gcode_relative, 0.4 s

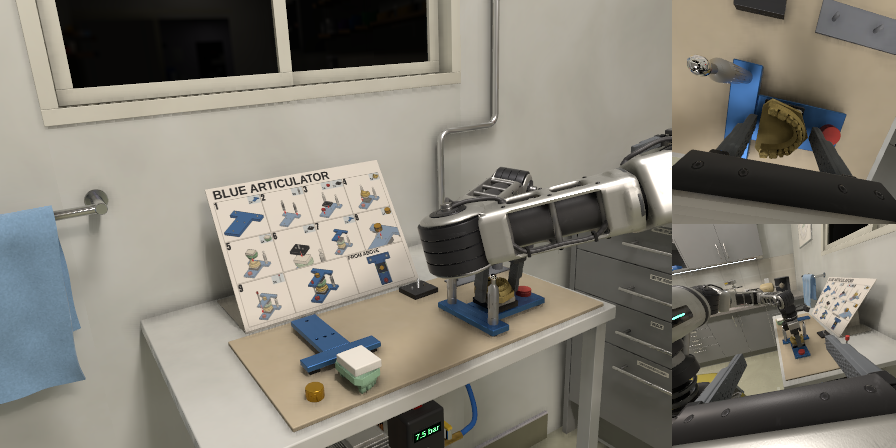R 342 -116 270, 0 99 -15, 100 1 6, 110. L 383 253 53, 14 2 -99, 11 -99 0, 73. Base. Camera -372 860 474, 90 -34 -28, -38 -92 -8

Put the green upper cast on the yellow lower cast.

T2 G91 G1 X-3.6 Y4.8 Z32.5
